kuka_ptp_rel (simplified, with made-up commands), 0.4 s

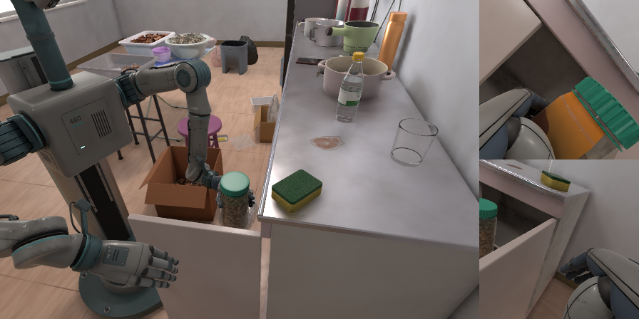R joints 114 66 64 101 -49 -51 14, 568 -189 775, -12 32 -94, 88 47 5, 93, tips 15 -10 122, 21 104 119, 4 105 123, -12 105 119, -29 101 98. L joints 113 9 8 116 -46 109 44, 575 138 690, 73 -68 -2, -68 -73 1, 81, tips 14 6 122, 20 -94 122, 3 -87 124, -13 -89 120, -28 -102 98. Torso joints 575. Camera 940 -356 1317, -46 65 -60, 83 56 -3

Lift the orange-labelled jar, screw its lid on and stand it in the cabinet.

R: PTP_REL {A1 0.49, A2 0.02, A3 -0.25, A4 0.02, A5 0.25, A6 -0.21, A7 0.07}
L: PTP_REL {A1 0.61, A2 -0.08, A3 -0.01, A4 0.47, A5 0.26, A6 -0.16, A7 0.09}
L: GRIP(66.2)
SET_torso({t1 -32.7})
